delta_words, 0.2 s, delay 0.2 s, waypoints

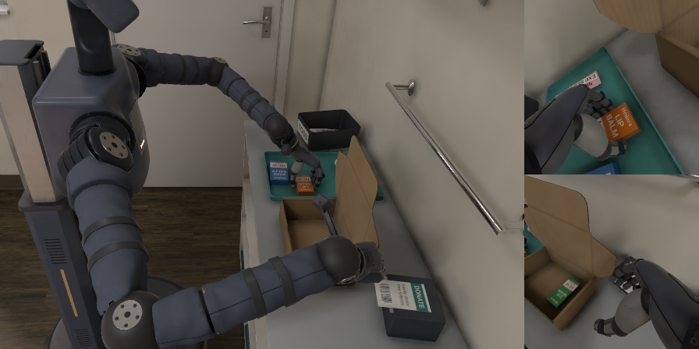R 210 645 589, -16 86 48, 95 0 33, 68, tips 15 6 124, 21 88 125, 4 88 125, -12 89 122, -27 91 109. L 189 811 1063, 1 99 -10, -100 0 -7, 49, tips 15 -13 125, 21 -76 126, 4 -77 125, -13 -77 122, -28 -74 109. Base. Camera 1611, 4 59 81, 100 -6 0

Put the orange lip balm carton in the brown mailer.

R right 0 tipaway 0 open 1t500500500i500500500m500501500l500500500 L left 1 down 1 tipaway 0 close 5t500497500i500502500m500503500r500500500l500499500 B500500500
